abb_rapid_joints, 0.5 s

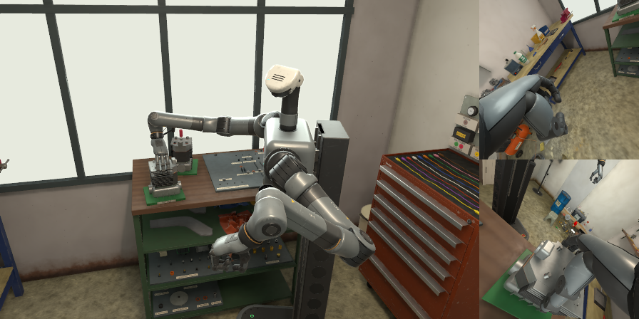R joints 57 49 -34 56 101 -104 -98, 612 -319 160, 3 2 -100, -39 92 0, 96, tips 17 -15 120, 30 112 119, 6 111 123, -18 111 120. L joints -48 37 77 139 98 -92 -20, 218 511 284, 0 0 -100, -98 19 0, 10, tips 18 -28 107, 26 -65 109, 6 -44 75, -13 -40 67. Torso joints 727. Camera 155 1247 957, 5 -90 -43, -100 -6 2
T_ROB_R: MoveAbsJ [56.6,49.0,-33.9,55.9,100.6,-103.9,-98.1], vmax, fine, tool0;
T_ROB_R: g_MoveTo 96.0;
T_ROB_R: Set_thumb [16.9,-15.1,120.4];
T_ROB_R: Set_index [29.7,111.5,119.4];
T_ROB_R: Set_middle [5.6,110.7,123.2];
T_ROB_R: Set_ring [-18.4,110.9,119.7];
T_ROB_L: MoveAbsJ [-47.6,36.9,77.3,138.5,98.2,-92.2,-19.6], vmax, fine, tool0;
T_ROB_L: g_MoveTo 10.1;
T_ROB_L: Set_thumb [17.6,-27.8,107.4];
T_ROB_L: Set_index [25.6,-65.0,109.0];
T_ROB_L: Set_middle [5.6,-43.8,74.6];
T_ROB_L: Set_ring [-13.1,-40.3,66.7];
Set_torso [727.3];

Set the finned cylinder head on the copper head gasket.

T_ROB_R: MoveAbsJ [56.3,48.3,-34.4,55.5,99.8,-103.3,-98.4], vmax, fine, tool0;
T_ROB_R: g_MoveTo 94.5;
T_ROB_R: Set_thumb [17.0,4.7,124.5];
T_ROB_R: Set_index [28.8,102.4,122.6];
T_ROB_R: Set_middle [5.6,104.6,124.3];
T_ROB_R: Set_ring [-18.5,106.8,120.0];
T_ROB_L: MoveAbsJ [-47.5,37.5,77.1,138.4,98.2,-92.2,-19.1], vmax, fine, tool0;
T_ROB_L: g_MoveTo 10.3;
T_ROB_L: Set_thumb [17.6,-27.6,107.5];
T_ROB_L: Set_index [25.4,-65.1,108.7];
T_ROB_L: Set_middle [5.6,-43.9,74.2];
T_ROB_L: Set_ring [-13.1,-40.2,66.8];
Set_torso [726.0];
